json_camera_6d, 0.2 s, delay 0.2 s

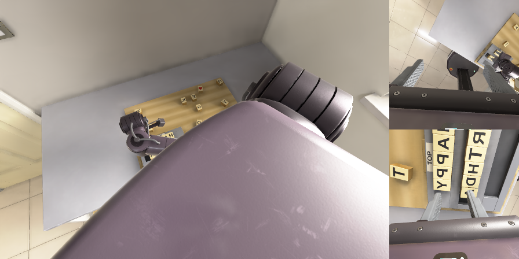R -202 73 731, 0 44 90, 54 75 -37, 46. L -500 4 239, 0 45 90, 64 -69 34, 110. Base. Head -50 64. Camera 759, 0 -44 -90
{"right": {"position": [-0.202, 0.073, 0.731], "rotation": [0.839, -0.487, 0.244, 0.545, 0.753, -0.370], "gripper": 0.046}, "left": {"position": [-0.500, 0.004, 0.239], "rotation": [-0.769, -0.572, 0.283, 0.639, -0.688, 0.344], "gripper": 0.110}, "base": [0.000, 0.000, 0.000], "head": [-0.877, 1.108]}

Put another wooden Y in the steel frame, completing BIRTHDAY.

{"right": {"position": [-0.246, -0.018, 0.775], "rotation": [0.371, -0.832, 0.412, 0.929, 0.332, -0.166], "gripper": 0.046}, "left": {"position": [-0.501, 0.004, 0.240], "rotation": [-0.769, -0.573, 0.283, 0.639, -0.688, 0.344], "gripper": 0.110}, "base": [0.000, 0.000, 0.000], "head": [-0.875, 1.109]}
